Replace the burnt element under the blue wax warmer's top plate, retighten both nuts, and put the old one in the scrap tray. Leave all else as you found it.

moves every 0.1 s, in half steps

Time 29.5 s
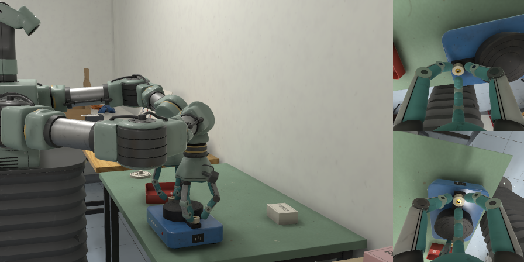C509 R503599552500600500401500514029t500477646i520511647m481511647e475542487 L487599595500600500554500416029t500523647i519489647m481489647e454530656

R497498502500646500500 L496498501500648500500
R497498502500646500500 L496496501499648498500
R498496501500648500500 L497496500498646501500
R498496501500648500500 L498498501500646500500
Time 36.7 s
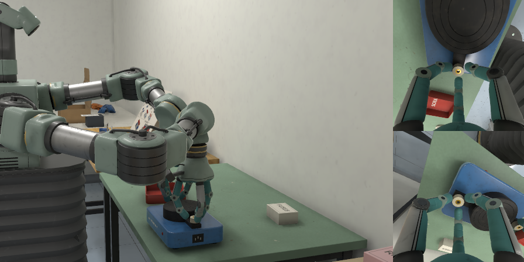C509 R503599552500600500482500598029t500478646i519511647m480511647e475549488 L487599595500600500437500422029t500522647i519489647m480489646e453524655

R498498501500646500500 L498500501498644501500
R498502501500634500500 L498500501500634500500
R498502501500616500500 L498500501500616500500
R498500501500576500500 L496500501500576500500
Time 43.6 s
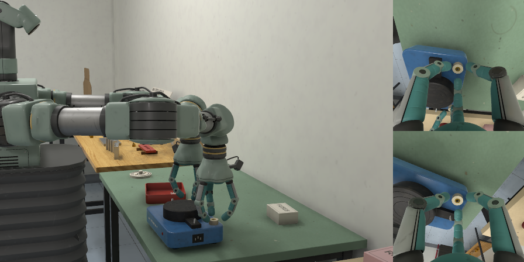C509 R515600557500600500522500402044t500469647i525514647m475514647e480532496 L500598600500600500553500585037t500526646i523487647m477485647e455541654

R499454506500498500500t500474500i523514500m477514500 L475438530498486487500m497500500
R494452509500494500500t500473500i525514500m475515500 L449454549497474478500t500502500i502499500
R479460522500480500500t500473500i525515500m475515500 L427466566492462471500i501499500
R458474537500462500500t500480499i520511499m481511499e502488510 L414474575489458466500e449528626
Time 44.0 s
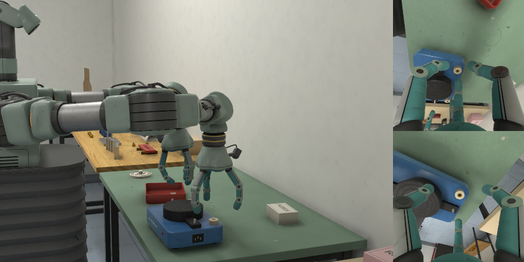C509 R514593559500600500529500404111t500435647i554531647m446532648e480527497 L492590608514599498538496592042t500529647i525486647m475485647e451537668

R440490547500448500500i512507499 L414478573487458468500
R432498550500442500500 L422482563486464470500
R433502547500444500500t500499500m498501500 L440484547489472478500
R440502543500450500500 L458488534491480484500
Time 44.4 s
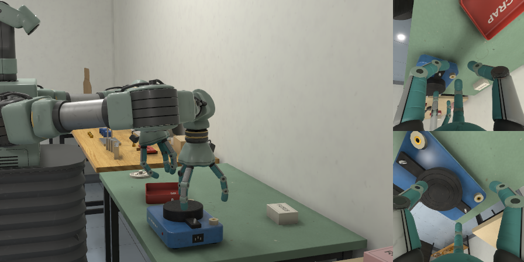C509 R504593567501600500556500417127t500428646i562536646m438536647e481526500 L481587618531595495519498598042t500529646i525486647m475485647e442542686

R449502536500458500500 L475492520494488492500
R460500530500466500500 L487496509
R469500522500474500500
R477500516500482500500
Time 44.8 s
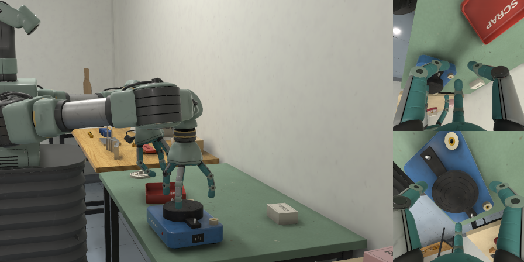C509 R496593573501600500574500433127t500428646i562536646m438536647e482525504 L478586620534594495514500599042t500529646i525486647m475485647e439543690

R484498509500488500500
R491498504
hold
hold
R498504501t500506500i495497500m504498500
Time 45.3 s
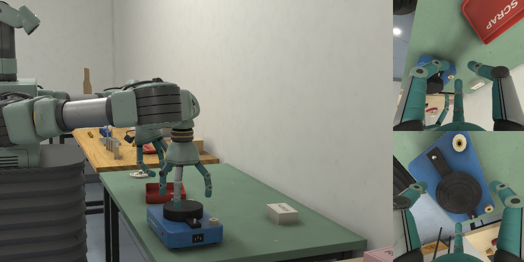C509 R495594574501600500577500436127t500428646i562536646m438536647e482525505 L478586620534594495514500599042t500529646i525486647m475485647e439543690

R498510501
R498520501m504498500
R497524500t500502500i495497500m504497500
R497528500t500501500i495497500m504497500
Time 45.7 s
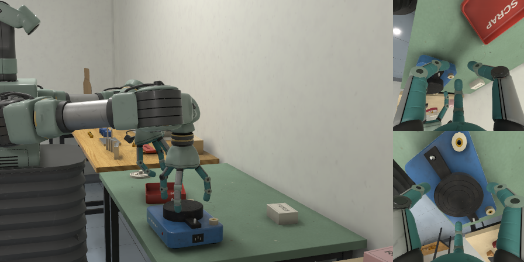C509 R495596574501600500577500436117t500434646i558533646m442534647e483527505 L478586620534594495514500599042t500529646i525486647m475485647e439543690

R497526500t500501500i495497500m504497500
R497524500t500503500i495497500m504498500
R498518501t500503500i495497500m504498500
Rt500504500i499500500m504498500
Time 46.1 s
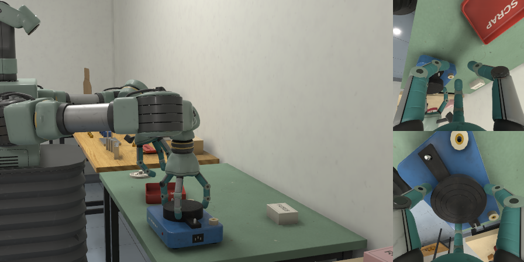C509 R495601574501600500577500436107t500437646i552530646m447531647e483530505 L478586620534594495514500599042t500529646i525486647m475485647e439543690

R496504501500500503500t500504500m504498500
Rt500504500m500500501
Rt500503500m499500500
Rt500503500
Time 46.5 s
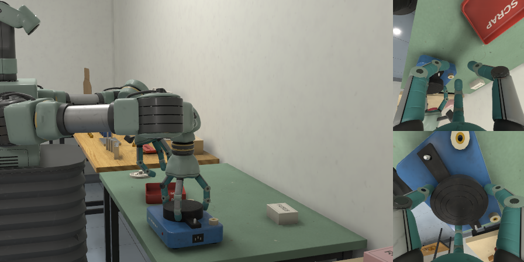C509 R495602574499600500577501436105t500442646i553531646m446531647e483530505 L478586620534594495514500599042t500529646i525486647m475485647e439543690

Rt500503500
Ri493496501m506497501
Rt500514500i478487499m521488499
Rt500526498i464479495m534480495
R497494500t500529496i460477491m538478492
R497482500
R497466500m538480492
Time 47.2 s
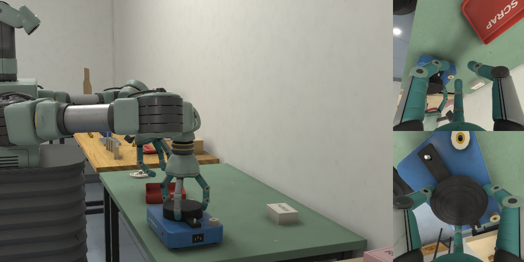C509 R495602574499600500577501436100t500444647i551529647m449529647e483530505 L478586620534594495514500599042t500529646i525486647m475485647e439543690

R498446501
R500434500500500497500t500528496
R514426492501500494500
R535430483500500490500
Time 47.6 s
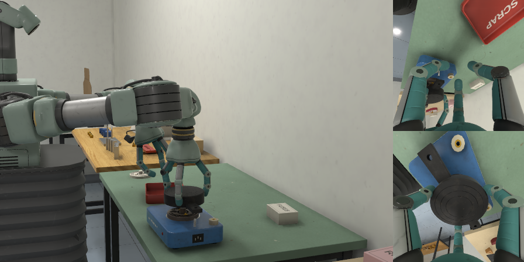C509 R496591573501600500577499436100t500444647i551529647m449529647e482524504 L478586620534594495514500599042t500529646i525486647m475485647e439543690

R566446468503502483500
R591466455503502476500
R610480447504500470500
R616484443503500469500
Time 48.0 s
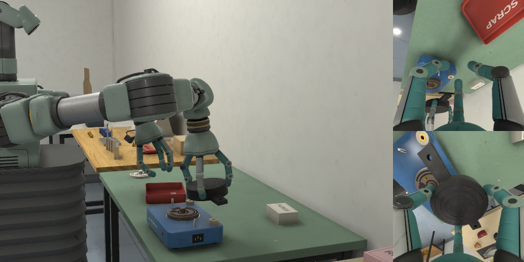C509 R513585565515599502576490436100t500444647i551529647m449529647e479520499 L478586620534594495514500599042t500529646i525486647m475485647e439543690

R615484444504500470500
R610484444504500470500
R596486452503500473500
R582488460501500477500
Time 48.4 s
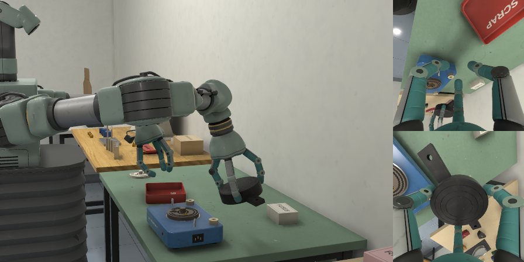C509 R533583556531595505573479435100t500444647i551529647m449529647e477522493 L478586620534594495514500599042t500529646i525486647m475485647e439543690

R558490471500500483500
R539492480501500487500
R519494492
hold
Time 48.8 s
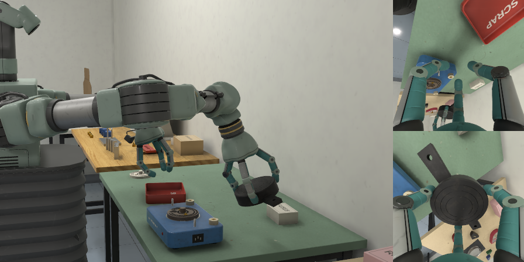C509 R540583552538593505572475435100t500444647i551529647m449529647e477523492 L478586620534594495514500599042t500529646i525486647m475485647e439543690

R498494501
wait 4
L497498500
L500498490501500502500
Ri462477491m539481492 L505498479501500504500
L513500459501500509500
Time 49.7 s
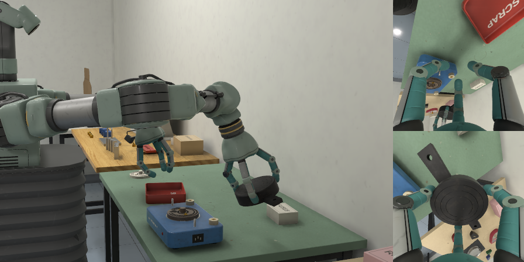C509 R540583552538592505572474435100t500444647i551529647m449529647e477523492 L478586619533594495514500599042t500529646i525486647m475485647e441542688

L522500441500500514500
L530502418501500519500
L536502401502500523500
L540504391503500525500
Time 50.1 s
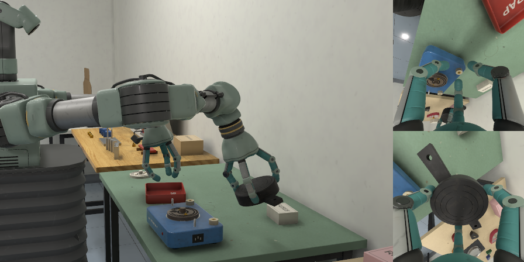C509 R540583552538592505572474435100t500444647i551529647m449529647e477523492 L483587606523597496514501599042t500529646i525486647m475485647e449541674

L540506386503500525500
L541508388502500523500
L537514393502500520500
L533518408503500518500
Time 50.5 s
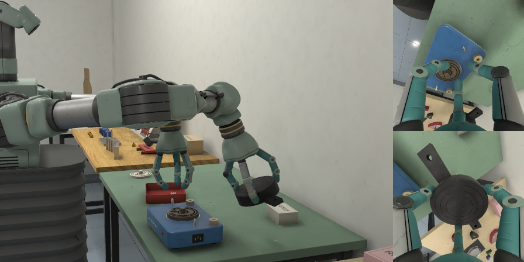C509 R540583552538592505572474435100t500444647i551529647m449529647e477523492 L490589586507600498514501599042t500529646i525485647m475485647e456539650

L526518426504500512500
L518514446503500508500
L512510465501500504500
L505504482
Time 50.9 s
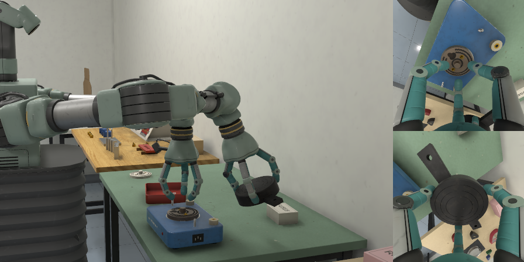C509 R540583552538592505572474435100t500444647i551529647m449529647e477523492 L495593574500600500514500599042t500529646i525485647m475485647e457539634

hold
hold
hold
hold
L496504501t500495500i496503500m505503500
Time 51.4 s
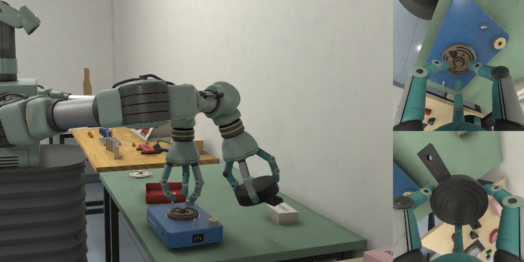C509 R540583552538592505572474435100t500444647i551529647m449529647e477523492 L495593573500600500514500599042t500529646i525486647m475485647e456539633

L496510501
L496518501t500495500i496502500
L497524500t500495500i495502500m505503500
L497526500t500495500i496502500m505503500
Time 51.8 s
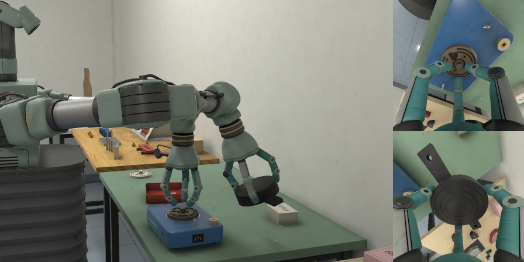C509 R540583552538592505572474435100t500444647i551529647m449529647e477523492 L495597573500600500514500599029t500522646i520488647m481489647e456541633

L498526501t500495500i496503500m505503500
L497520502t500495500i496503500m505503500
Ri461479491m538480492 L497514502t500495500i496503500m505503500
L497506502t500495500i495502500m505503500
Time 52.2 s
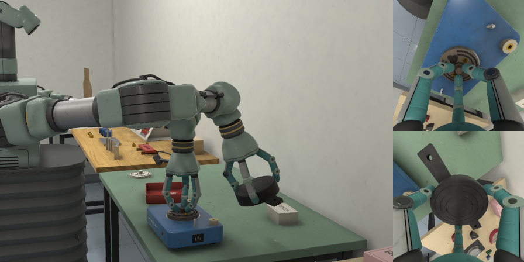C509 R540583552538592505572474435100t500444647i551529647m449529647e477523492 L495601573500600500514500599017t500516647i515491647m486492647e456544632

Lt500499500i495502500m505503500
Lt500501500i495502500m505503500
Li495503500m501501499
Lt500496499i496503498m505503497
Lt500491496i490506494m511506493
Lt500489495i489506492m514507492
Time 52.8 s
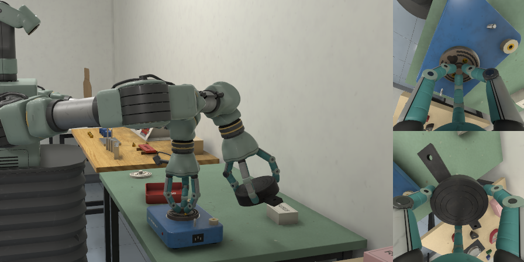C509 R540583552538592505572474435100t500444647i551529647m449529647e477523492 L495601573500600500514500599011t500515647i511494647m489494647e456544632

Li489506493
Lt500491496
L496494501
L496484501
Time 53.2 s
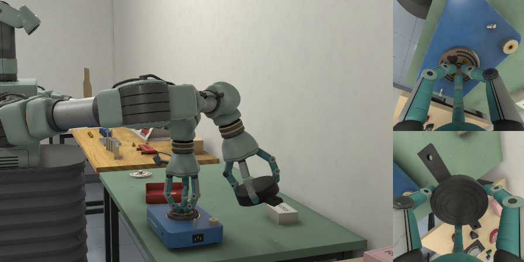C509 R540583552538593505572474435100t500444647i551529647m449529647e477523492 L495601573500600500514500599010t500514646i511494646m490494647e456545632

L497468502
L495444506500500497500
L493430517499500496500
L486434546497502485500i488506493m513508492e502474565
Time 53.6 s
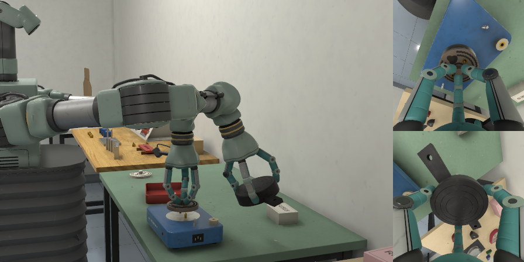C509 R540583552538593505572474435100t500444647i551529647m449529647e477523492 L495595573501600500514500599010t500514646i511494646m490494647e457539634

L480452580494504475500t500489495i486508492m515509491e496494613
Re503506505 L473466607493506466500t500487494i484508490m517510489e484512648
L469474622492506461500
L468476625492506461500
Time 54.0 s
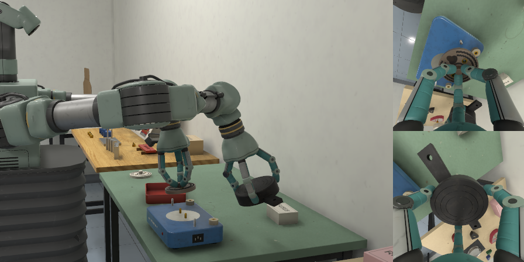C509 R540583552538593505572474435100t500444647i551529647m449529647e477523492 L492587590519598496517501599010t500514646i511493646m490494647e454539657

L467478623495506462500
L467482623498506470500
L468486625503506480500
L471500626508504497500
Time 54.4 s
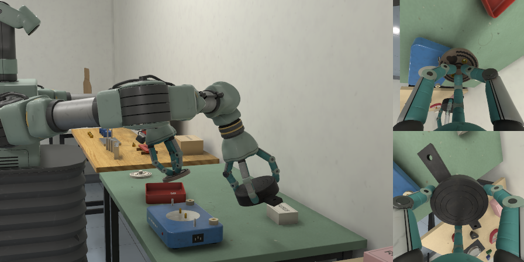C509 R540583552538592505572474435100t500444647i551529647m449529647e477523492 L487584612538592493520499598010t500514646i511493646m490494647e444541682

L474514623510504510500
L475530621509504523500
L477542617507506531500
L479548613507506537500
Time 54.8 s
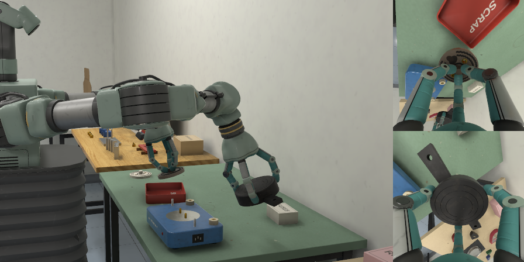C509 R540583552538592505572474435100t500444647i551529647m449529647e477523492 L483588633528596497523496597010t500514646i511493646m490494647e434542697

L480550610507506537500
L481544599504504534500
L483536583504504529500
L487526561503504522500
